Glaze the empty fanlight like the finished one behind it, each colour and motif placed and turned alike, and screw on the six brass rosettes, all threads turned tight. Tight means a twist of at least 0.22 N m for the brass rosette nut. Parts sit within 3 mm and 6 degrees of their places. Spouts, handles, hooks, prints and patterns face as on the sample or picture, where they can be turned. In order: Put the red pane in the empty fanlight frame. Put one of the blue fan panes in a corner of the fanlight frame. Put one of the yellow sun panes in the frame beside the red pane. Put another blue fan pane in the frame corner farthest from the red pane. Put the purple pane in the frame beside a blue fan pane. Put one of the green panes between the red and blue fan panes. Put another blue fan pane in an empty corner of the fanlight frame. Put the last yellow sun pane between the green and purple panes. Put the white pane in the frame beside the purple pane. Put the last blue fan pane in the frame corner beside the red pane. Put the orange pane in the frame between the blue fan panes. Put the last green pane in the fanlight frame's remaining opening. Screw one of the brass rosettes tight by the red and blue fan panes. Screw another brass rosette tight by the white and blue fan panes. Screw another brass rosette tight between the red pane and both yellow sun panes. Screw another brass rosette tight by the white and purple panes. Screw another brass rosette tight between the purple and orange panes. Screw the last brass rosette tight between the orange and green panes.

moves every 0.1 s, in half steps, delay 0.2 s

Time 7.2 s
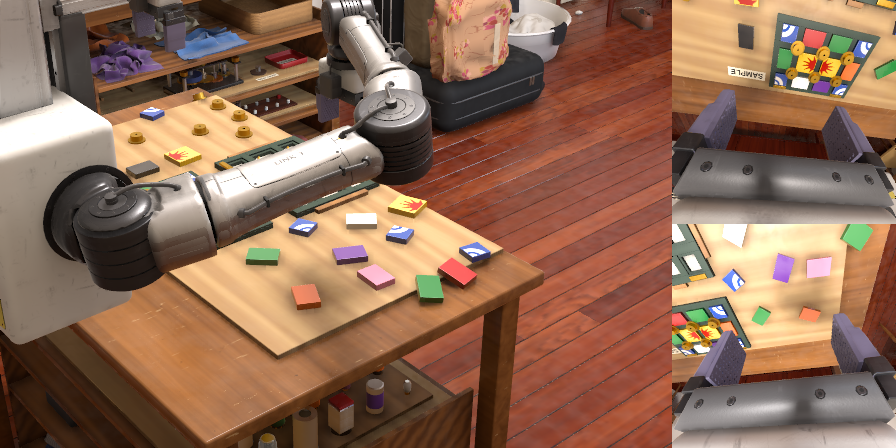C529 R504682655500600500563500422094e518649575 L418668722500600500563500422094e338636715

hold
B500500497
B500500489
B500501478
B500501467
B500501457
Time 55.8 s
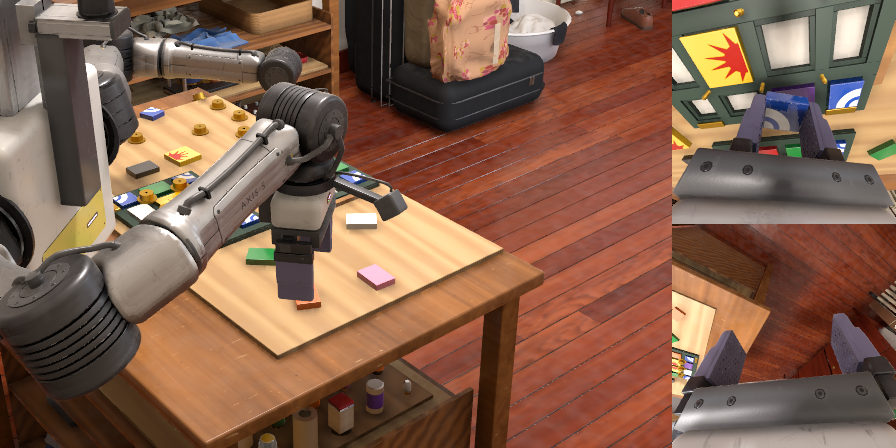C529 R490660509500600500482500402094e439636449 L467729726500600500541500409039e386677726

L413508582501464502500
L440522555500476500500
L471534528500488500500
L492526510
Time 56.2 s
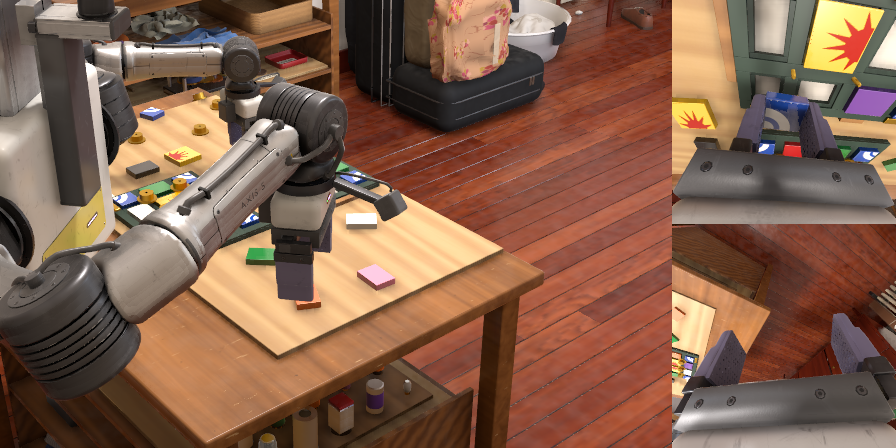C529 R490660509500600500482500402094e439636449 L449732743500600499563499422039e371679721

hold
L500500500
hold
L500502500
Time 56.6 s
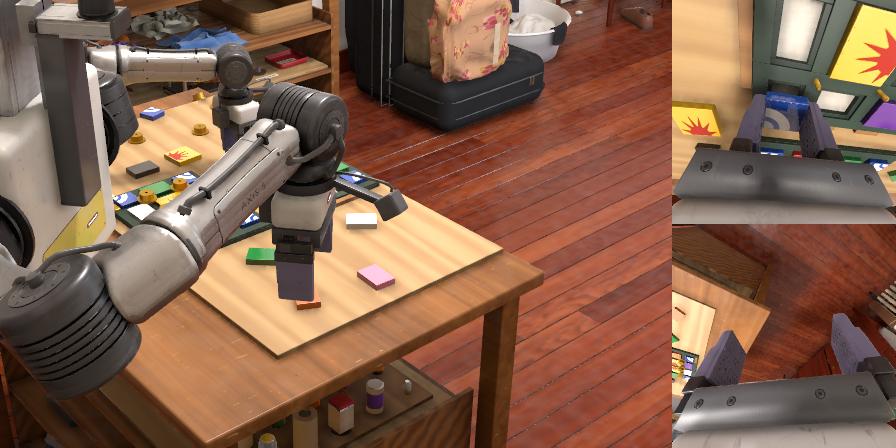C529 R490660509500600500482500402094e439636449 L448735744500600500563500422039e371680721

L502512499
L502522499
L500522500
L500518500
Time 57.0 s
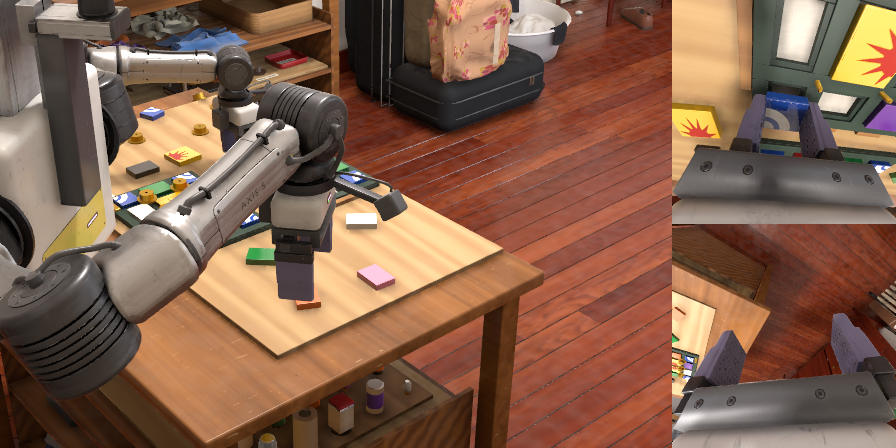C529 R490660509500600500482500402094e439636449 L449737744500600500563500422039e371680721

L500514500502498499500e502508499
L500512500502498499510e499508498
L499508498500500500507e499506498
hold
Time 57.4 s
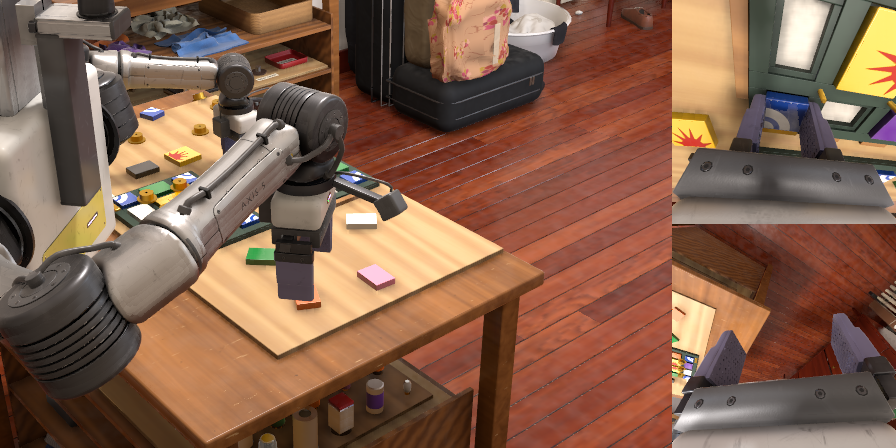C529 R490660509500600500482500402094e439636449 L448741744500600500564500423039e371681720

L500500500
hold
hold
hold
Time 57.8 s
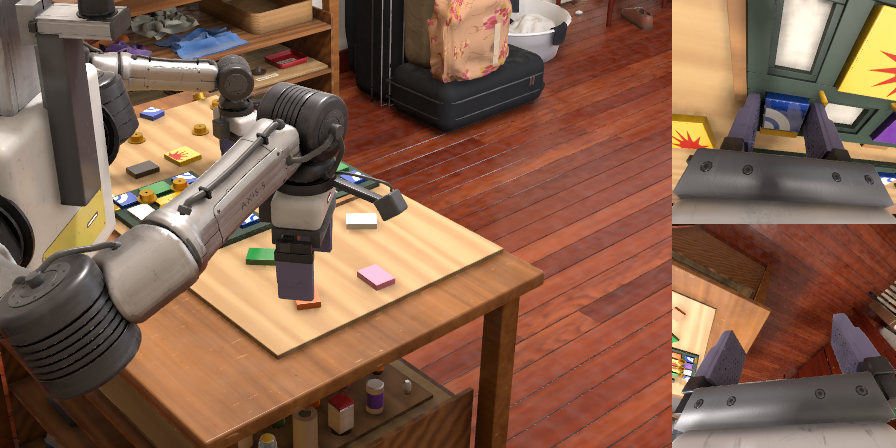C529 R490660509500600500482500402094e439636449 L448741743500600500563500423048e371682720

hold
hold
L500482500
L497464502500500500526
L476446511500498500500
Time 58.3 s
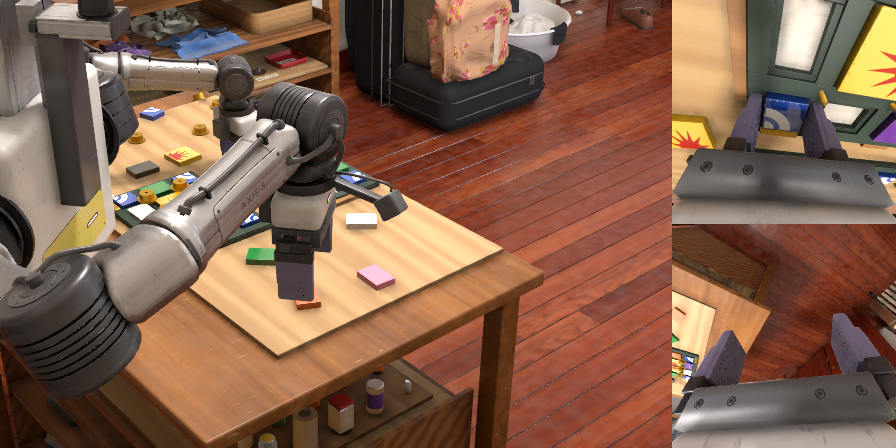C529 R490660509500600500482500402094e439636449 L448739743500600500563500423046e371681720

L451442520e459488484
L420460530500496500500e438498471
L399486539500494500500e431500463
L394502542500492500500e432500461
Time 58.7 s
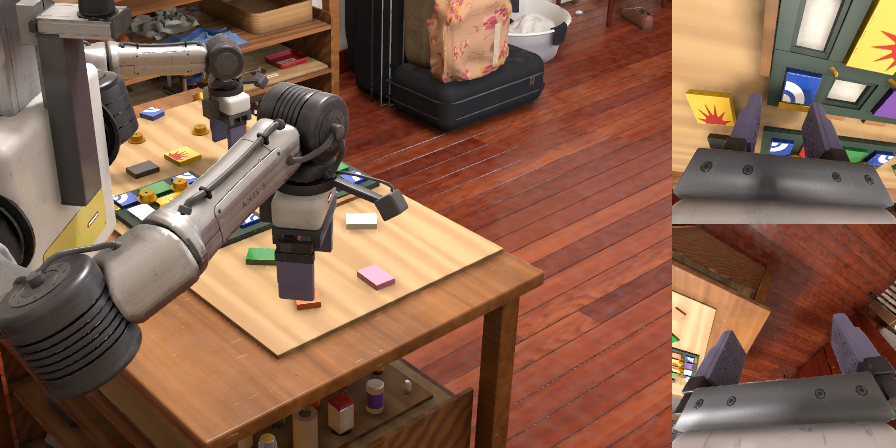C529 R490660509500600500482500402094e439636449 L436729748500600500565500424059e363679717

L403508538500494500500e444498465
L435514528500496500500e462502474
L465520515
L487518506
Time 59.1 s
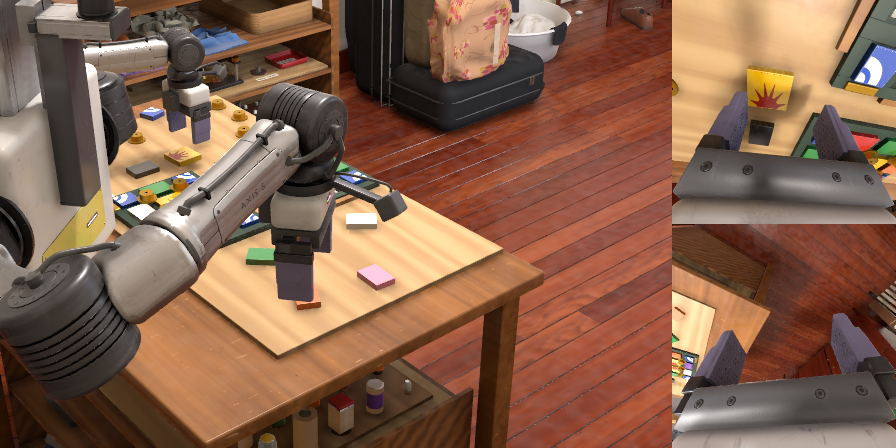C529 R490660509500600500482500402094e439636449 L420730755500600500568500427072e351679710

hold
hold
hold
L500516500
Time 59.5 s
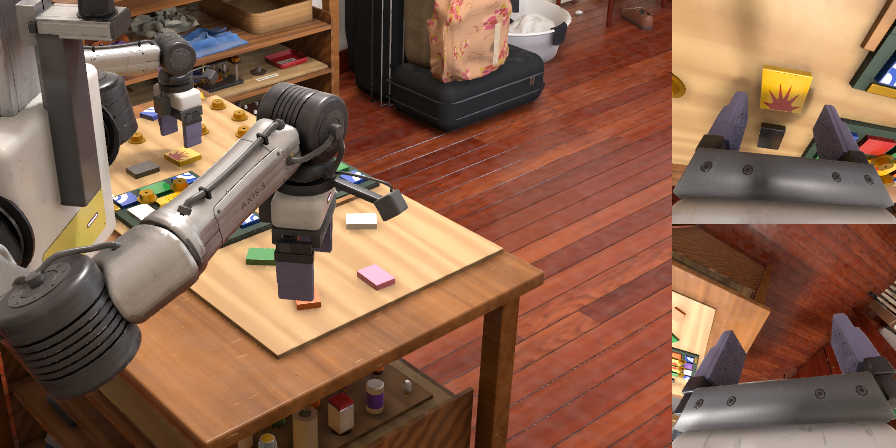C529 R490660509500600500482500402094e439636449 L418733755500600500568500427072e351680709

L502534499501498502500
L502542499
L503538501500498500475
L501528502
